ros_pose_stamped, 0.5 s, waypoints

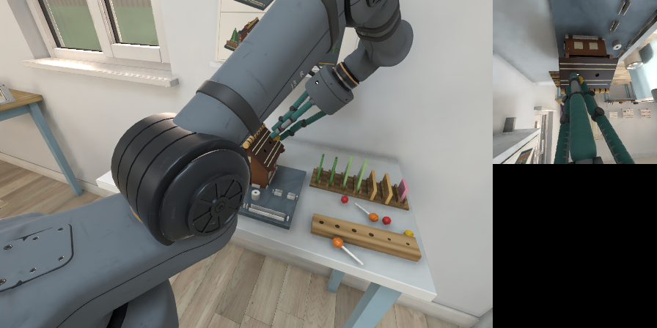R 606 -89 973, 0 64 -76, -71 -53 -45, 22. Base. Camera 48 -207 1248, 77 29 -56, 36 -93 1
pose: {position: {x: 0.6056, y: -0.0889, z: 0.9734}, orientation: {x: -0.866, y: 0.365, z: 0.132, w: 0.317}}
gripper: {position: 0.0219}
base: {forward: 0.0000, left: 0.0000, turn_left: 0.000}

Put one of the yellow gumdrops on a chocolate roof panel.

pose: {position: {x: 0.6063, y: -0.0849, z: 0.9675}, orientation: {x: -0.865, y: 0.366, z: 0.128, w: 0.318}}
gripper: {position: 0.0189}
base: {forward: 0.0001, left: 0.0006, turn_left: 0.000}
